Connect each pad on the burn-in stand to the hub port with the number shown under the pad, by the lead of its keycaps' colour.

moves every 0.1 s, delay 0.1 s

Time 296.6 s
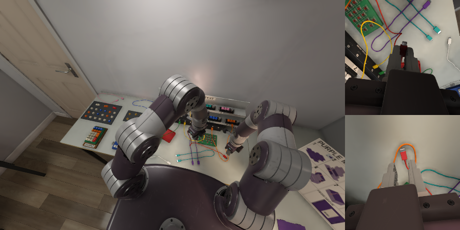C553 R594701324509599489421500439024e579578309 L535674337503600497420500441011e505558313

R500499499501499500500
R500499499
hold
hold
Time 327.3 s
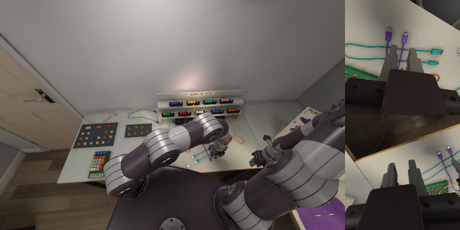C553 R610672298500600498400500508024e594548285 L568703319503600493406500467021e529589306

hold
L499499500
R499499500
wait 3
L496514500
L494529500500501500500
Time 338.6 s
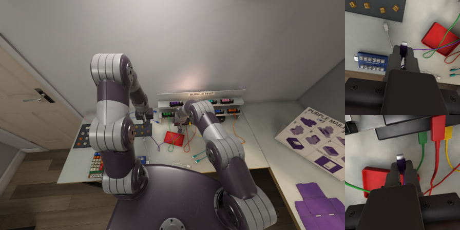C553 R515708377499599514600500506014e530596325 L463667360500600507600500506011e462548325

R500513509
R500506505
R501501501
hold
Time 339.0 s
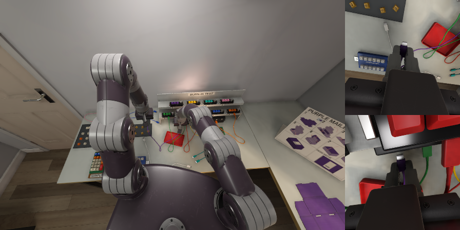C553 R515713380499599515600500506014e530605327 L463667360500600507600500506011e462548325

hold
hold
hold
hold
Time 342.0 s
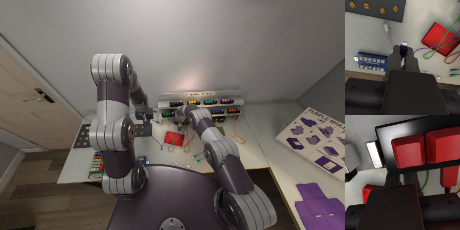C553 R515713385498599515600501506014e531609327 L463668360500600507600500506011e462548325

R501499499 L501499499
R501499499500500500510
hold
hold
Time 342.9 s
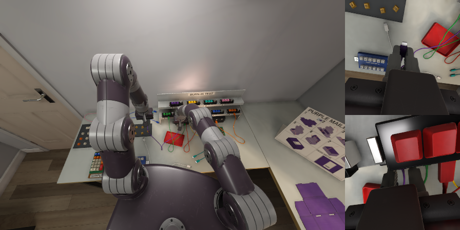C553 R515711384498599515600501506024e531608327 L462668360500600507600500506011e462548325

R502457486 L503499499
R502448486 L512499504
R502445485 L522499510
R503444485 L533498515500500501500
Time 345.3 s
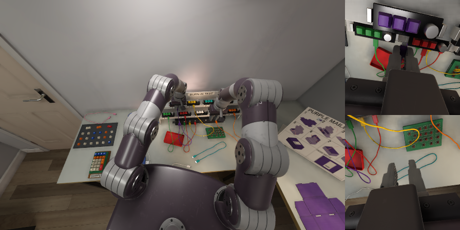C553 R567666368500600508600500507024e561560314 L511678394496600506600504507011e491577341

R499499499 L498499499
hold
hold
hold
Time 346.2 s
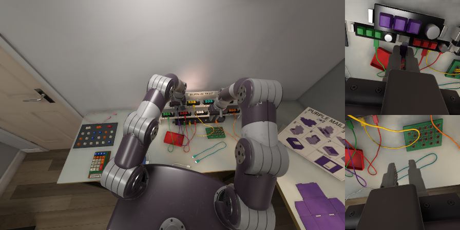C553 R567666368500600508600500507024e561560314 L511678394496600506600504507011e491577341

L498499506
L498499505500501500500
L498499503
L499499503
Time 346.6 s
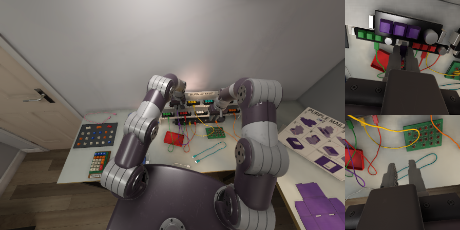C553 R567666368500600508600500507024e561560314 L510678396496600506600504507011e490579341

L499499504
L499499505
L499499507501500500500
L499499509502500500500
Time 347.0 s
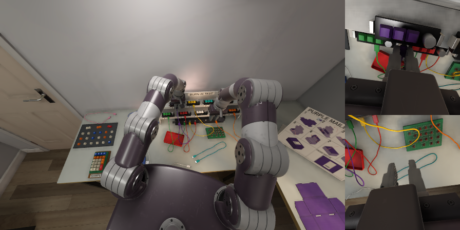C553 R567666368500600508600500507024e561560314 L510678398496600506600504506011e490580343

L499499511
L498499513503500500500
L498499515504500500500
R499500502
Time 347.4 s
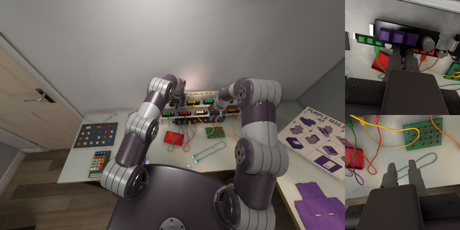C553 R567666369500600508600500507024e561560316 L510678400496600505600504506011e490583345

hold
L499499509503500500500
L499499503502500500500
L499499500
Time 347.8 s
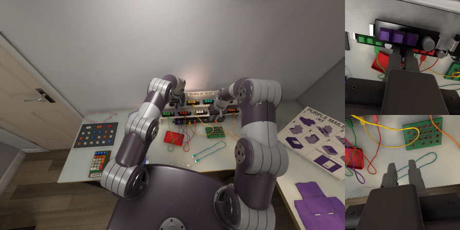C553 R567665369500600508600500507024e561560316 L510678401496600506600504506011e490583346

L500499497
hold
L499499497500500500500
hold
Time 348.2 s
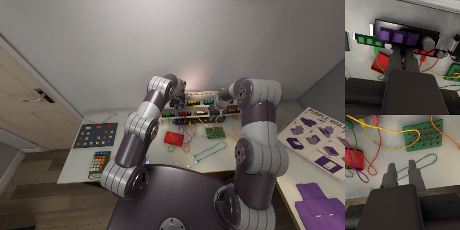C553 R567666368500600508600500507024e561560314 L510678398496600507600504507011e490580342

hold
hold
hold
hold
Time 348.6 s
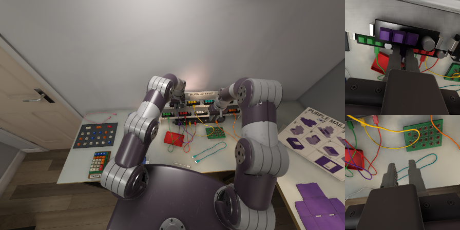C553 R567666368500600508600500507024e561560313 L510678398496600507600504506011e490580342

hold
hold
hold
hold
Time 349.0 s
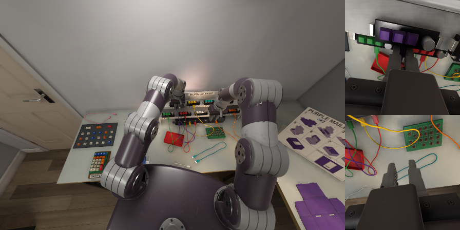C553 R567666368500600508600500507024e561560313 L510678398496600507600504506011e490580342

hold
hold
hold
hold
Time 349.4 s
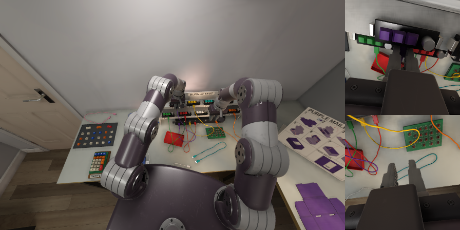C553 R567666368500600508600500507024e561560313 L510678398496600507600504506011e490580342

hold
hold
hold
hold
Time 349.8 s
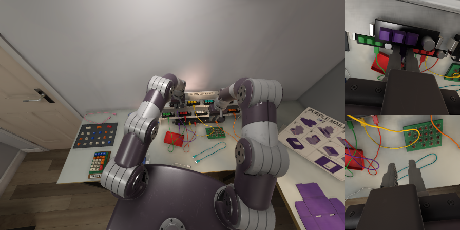C553 R567666368500600508600500507024e561560313 L510678398496600507600504506011e490580342

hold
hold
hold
L500499498
L500499499500500500510
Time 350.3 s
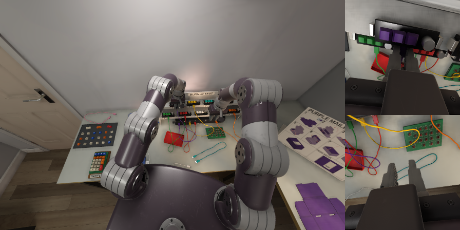C553 R567666368500600508600500507024e561560313 L510678398496600507600504506011e490580342

hold
hold
hold
L500498499
L500493494
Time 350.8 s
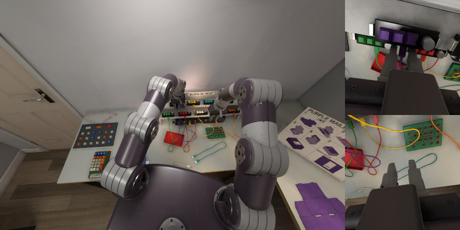C553 R567666368500600508600500507024e561560314 L510678399496600507600504506021e490580342

L501486487
L502478476
L503474466
L504477456500500499500
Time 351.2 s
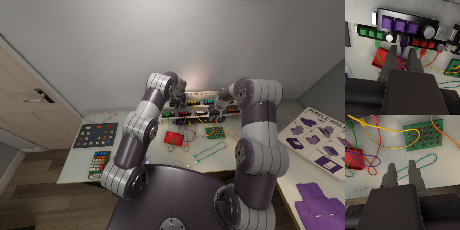C553 R567666368500600508600500507024e561560313 L510673393496600507600504507021e490573339

L503483451499500498500
L503490456499500497500
L502495466
L501498480
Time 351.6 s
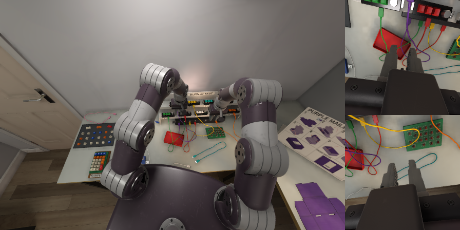C553 R567666368500600508600500507024e561560314 L512665376499600508600501506021e490558328

hold
hold
hold
hold
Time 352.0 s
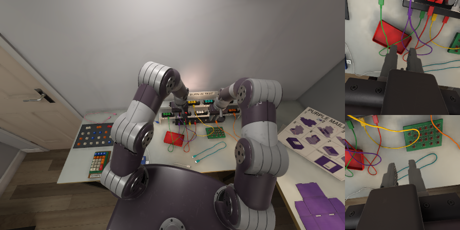C553 R567666368500600508600500507024e561560314 L512665371499600507600500507021e490556326

hold
hold
hold
L500499499
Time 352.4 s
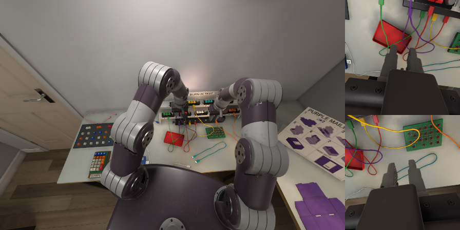C553 R567666368500600508600500507024e561560314 L512665371499600507600500507021e490556326

R499496494500500500507 L499500495500500500509
R497490485 L497502486
R494483474 L495503478
R491477464 L494503475
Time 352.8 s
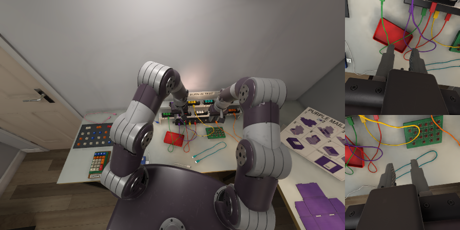C553 R566663364500600508600500507031e560558311 L511666367499600507600501506030e490555325

R491475461 L495502479
R492479466 L497501489
R494486477
R497493490
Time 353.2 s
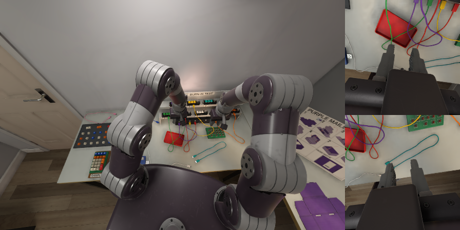C553 R563654350500600508600500507031e558546301 L510667361499600507600500506030e490553323

hold
hold
hold
hold
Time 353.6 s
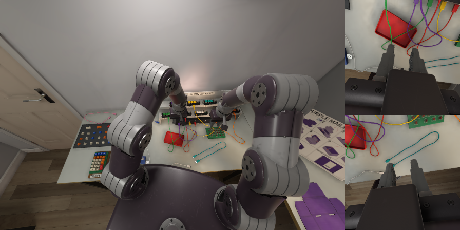C553 R562654349500600508600500507031e558544298 L510667361499600507600501507030e490553322

hold
L500499498
hold
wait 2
B502502503
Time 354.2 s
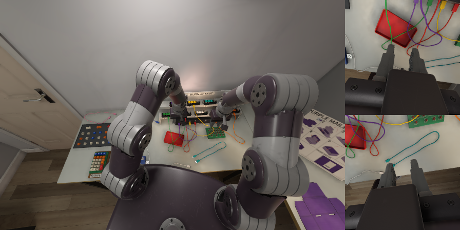C553 R562654349500600508600500507031e558544298 L510667361499600507600501507030e490553322

B508509511
B517520524
L496501502 B526532537
B533541547
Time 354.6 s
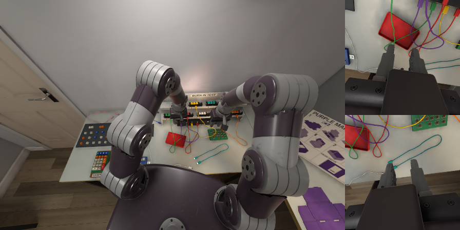C553 R561653350499600508600500507031e556544301 L509666362498600508600501506030e488553325

B537546552
B537546553
B535544552
R502498494 B531539546
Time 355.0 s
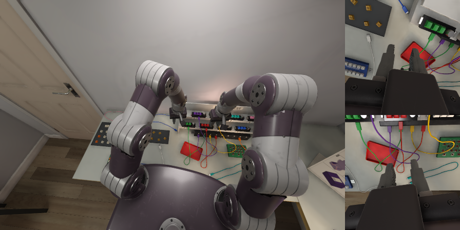C554 R562654349500600507600500507031e558544297 L509668360499600506600500507030e490553321

B525531536
B517521524
B508510512
hold
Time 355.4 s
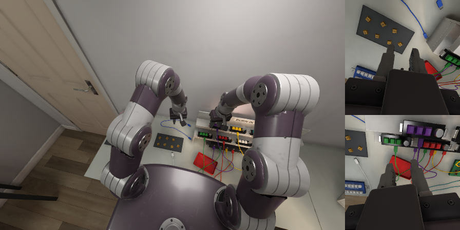C554 R563654348500600507600499507031e559544296 L510667360500600507600500507030e491552320

hold
hold
hold
hold
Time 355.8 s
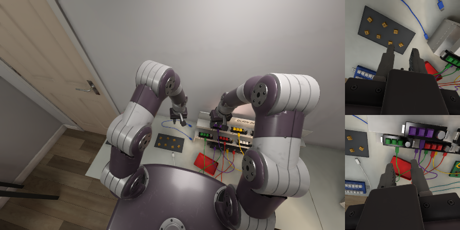C553 R562653349499600508600500507031e557544299 L509667361499600507600501506030e489552323

hold
hold
hold
hold
